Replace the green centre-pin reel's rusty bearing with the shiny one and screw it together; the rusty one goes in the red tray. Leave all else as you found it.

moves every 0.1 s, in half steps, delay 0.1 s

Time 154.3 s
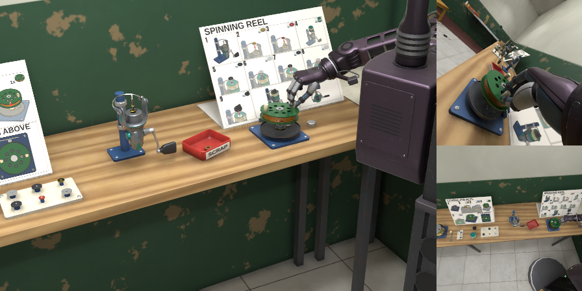C528 R550691665456590493415456471001t514533603i520551606m505542604r491536547l482535543e646638657

R499500497
hold
hold
hold
Rt503512496m500502501
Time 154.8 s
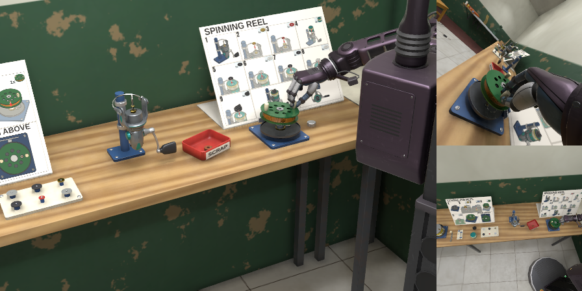C528 R550691665456590493415456471001t514532604i521550605m505542604r491536547l482535543e646638657

hold
hold
R499490497e500490500
R499484497
R499486497
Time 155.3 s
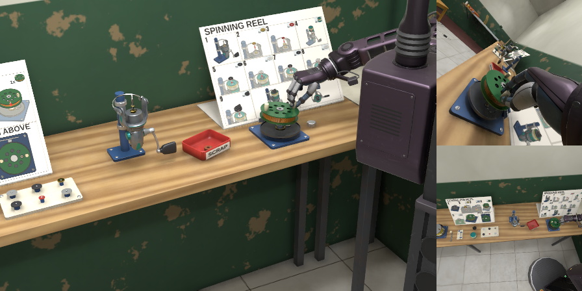C528 R550691665456590493415456471002t514532604i521550606m505543604r491536547l482535543e646638657

hold
hold
hold
hold
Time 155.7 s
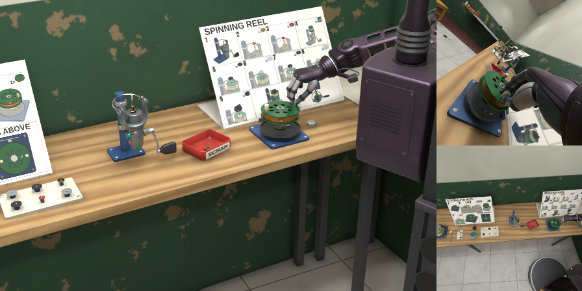C528 R550689665457590493415457471002t513533604i521550606m505544605r491536547l482535543e646636657

hold
hold
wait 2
R503498499503500497500
R502500501506500496500
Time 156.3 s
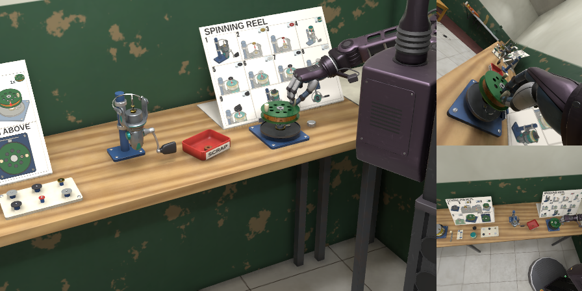C528 R550689665457590493415457471002t513533604i521550606m505544605r491536547l482535543e646636657

R501502498
R499506497503500499500
R499506497501500498500
R499506497
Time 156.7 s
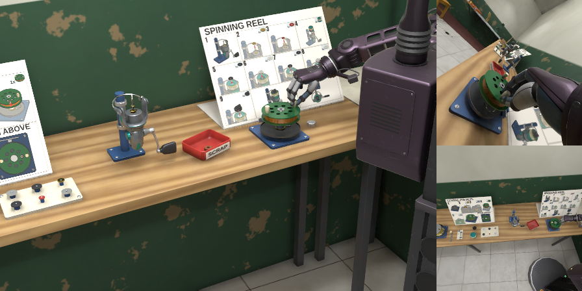C528 R550690665459591496414459470002t513533604i521550606m505544605r491536547l482535543e646636657

hold
R499500497
hold
Rt503510497i497487495
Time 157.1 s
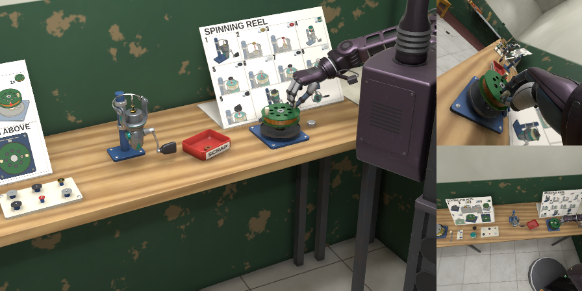C528 R550691665459591496414460470002t513533604i521551606m505544605r491536547l482535543e646636657

hold
hold
hold
Rt503507498i497490497
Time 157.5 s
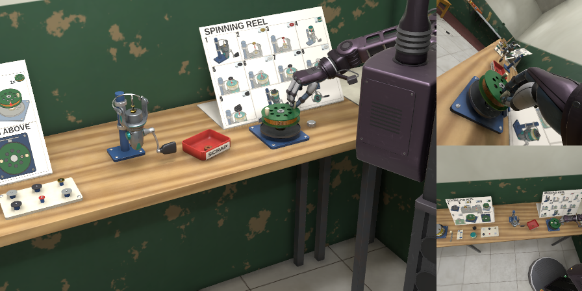C528 R550691665459591496414460470002t513533604i521550606m505544605r491536547l482535543e646636657

Rt502505498i498492497
R497500497501500496500t502503499i498493498m500501500
R495502496505500493500t501502499i499494498r500500501l501499501
R497504497i499495498m500502500r500499502
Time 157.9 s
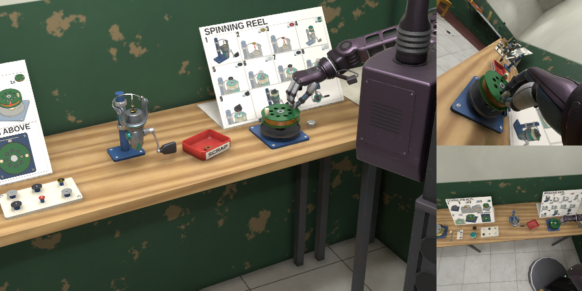C528 R550692665461592496413462469003t513532604i520551606m505544605r491536547l482535543e645636657

R500508496t501502500r500499502l501499502
R501510498t501501500i499496499r500499502l500499502
R501510498r500500502l500499502
Rr500500502
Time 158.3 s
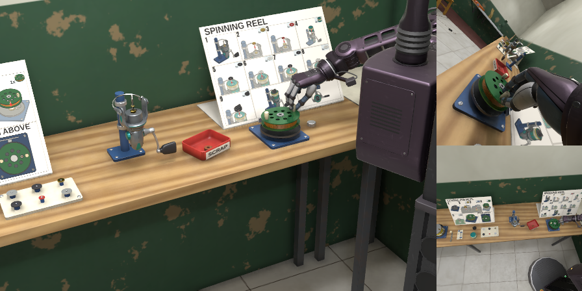C528 R550694665462592498412463469005t513531604i521551606m505546605r491535550l482534545e644636658

R499500497r500500502l501500502
hold
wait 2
R501504498
R501508498r500499501
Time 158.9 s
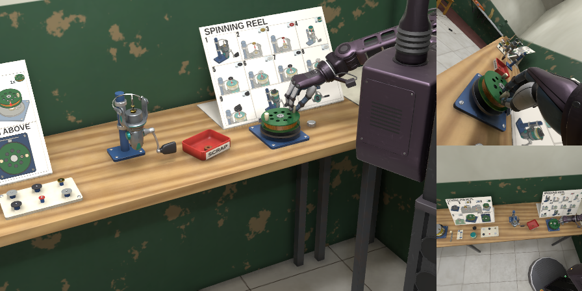C528 R550694665462592498412463469005t513530604i521551606m505546605r491535552l482534547e644636658

R499510497
R498508499i499497499
hold
hold
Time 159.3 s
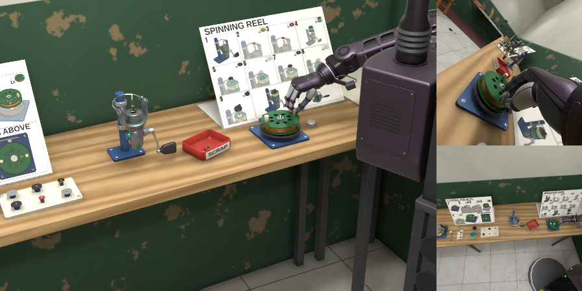C528 R550696665462592498412463469005t513530604i521551606m505546605r491534553l482534547e644637658

hold
R499500497t500501499i500498499
Rt500501500i500499500
Rt500498500i500502500m500502500
Rt500496500i500505500m500505500
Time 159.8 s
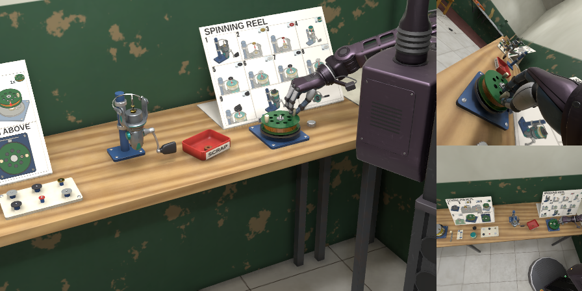C528 R550697665462592498412463469006t513530604i521551606m505546605r491534553l482534547e643637658

Rt500490500i500510499m500513500r500500501l500500501
Rt500491500i499507500
Rt500494500r500500502l500500501
Rt500498500i499500500l500500501
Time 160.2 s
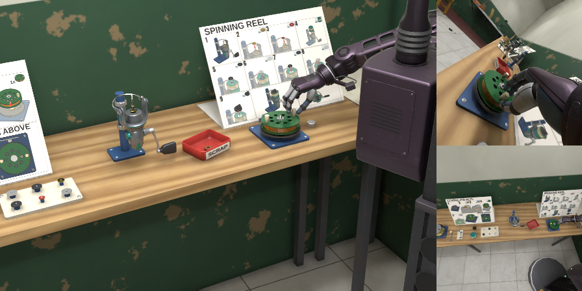C528 R550697665462592497412463469023t513522605i520559605m505556605r491534554l482534548e643637658

R501488498
R501466498
R506452502502496494500
R515454510504486484500l500499501
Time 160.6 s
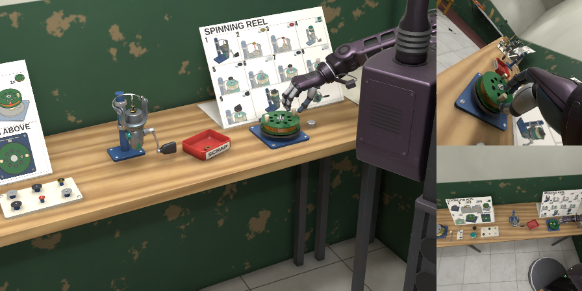C528 R550694665462592497412463469027t513520604i519559605m505559605r491534555l482534549e644636658

R525470518505478476500
R529484524506476472500
R533496525507474471500
R533504525507474471500
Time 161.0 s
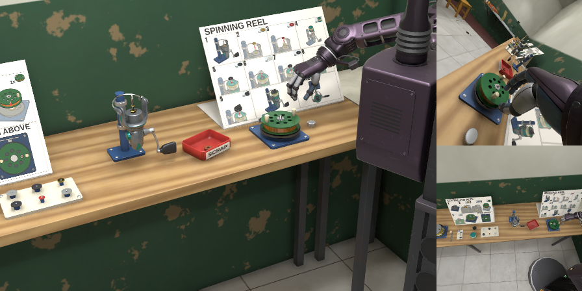C528 R555687668475597497413476457027t513520605i519559605m505559605r491534555l482533550e643631658

R530518522507474471500
R526538521508476473500
R520550514505482481500
R511548506
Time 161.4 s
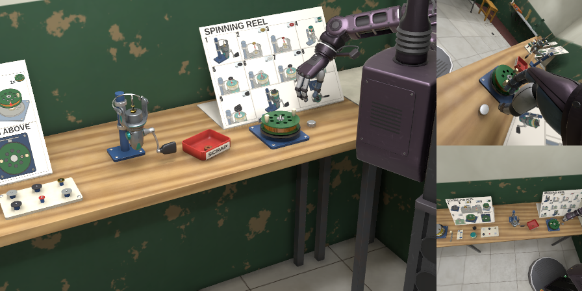C528 R562691674495600499419496441027t513520605i519559605m505559605r491534555l482533550e637630660

R504534501501498496500
hold
R499502497
hold
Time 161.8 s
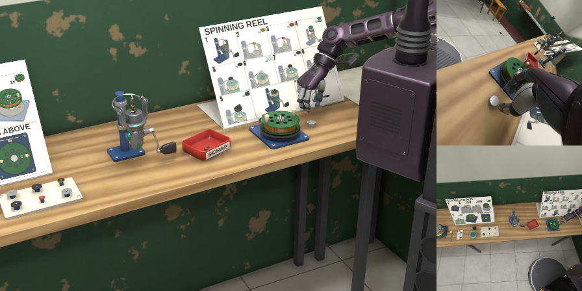C528 R564699675500600500422500438027t513520605i519559605m505559605r491534555l482533550e634632661

hold
hold
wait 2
R500518496t500496500i500504500m500504500
R500538496
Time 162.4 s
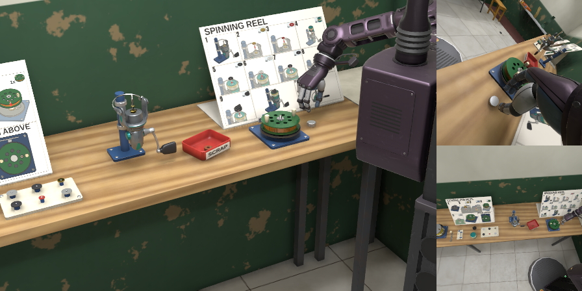C528 R563700675500600500422500438028t513519605i519560605m505560605r491534555l482533550e633632661

R500546496t500497500
R501544496500498500500
R501534496
R499526497500500500500
